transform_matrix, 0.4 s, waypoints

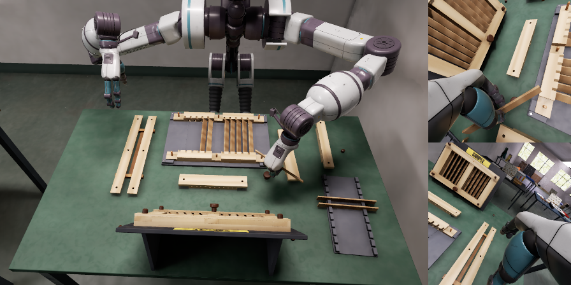R 501 -459 279, 0 -1 -100, 100 0 0, 119, tips 21 -14 152, 30 130 154, 6 130 155. L 719 172 110, -32 29 -90, -70 57 43, 0, tips 21 -48 153, 34 -68 155, 9 -69 154. Base. Camera 1410 -53 1055, -64 -2 -76, -3 100 0
right matrix: 0.001 1.000 0.001 0.501 1.000 -0.001 -0.006 -0.459 -0.006 0.001 -1.000 0.279; gripper: 0.119; thumb: 0.021 -0.014 0.152; index: 0.030 0.130 0.154; middle: 0.006 0.130 0.155
left matrix: -0.642 -0.698 -0.316 0.719 -0.766 0.575 0.288 0.172 -0.020 0.427 -0.904 0.110; gripper: 0.000; thumb: 0.021 -0.048 0.153; index: 0.034 -0.068 0.155; middle: 0.009 -0.069 0.154
base: 0.000 0.000 0.000

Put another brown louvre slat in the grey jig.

right matrix: 0.001 1.000 0.002 0.502 1.000 -0.001 -0.004 -0.459 -0.004 0.002 -1.000 0.279; thumb: 0.021 -0.013 0.152
left matrix: -0.867 -0.418 -0.271 0.641 -0.498 0.719 0.484 0.042 -0.007 0.555 -0.832 0.114; thumb: 0.023 -0.064 0.147; index: 0.032 -0.058 0.151; middle: 0.008 -0.060 0.150
